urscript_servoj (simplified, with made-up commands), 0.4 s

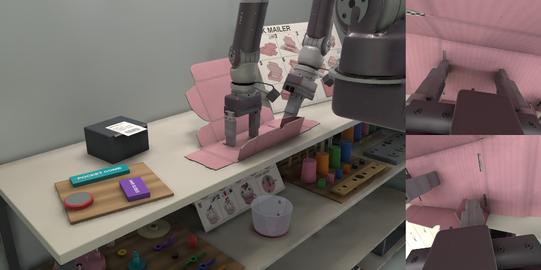R joints -2 39 35 98 83 26 -80, 406 -81 42, 5 43 -90, 2 -90 -43, 0. L joints -18 52 22 87 -1 19 19, 450 61 15, 1 0 -100, 0 -100 0, 80. Torso joints 800. Base. Camera -221 797 404, 70 -62 -36, -67 -74 -3
right: servoj([-0.0348, 0.6881, 0.6048, 1.7141, 1.4500, 0.4494, -1.3940])
right: rq_move(255)
left: servoj([-0.3185, 0.9074, 0.3770, 1.5246, -0.0124, 0.3238, 0.3296])
left: rq_move(39)
set_torso([0.800])
set_base([0.000, 0.000, 0.0000])

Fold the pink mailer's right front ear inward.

right: servoj([-0.0893, 0.7097, 0.6371, 1.6865, 1.4976, 0.4580, -1.4000])
left: servoj([-0.3187, 0.9307, 0.3833, 1.5128, -0.0200, 0.3098, 0.3297])
left: rq_move(38)
set_torso([0.799])
set_base([0.000, 0.000, 0.0002])
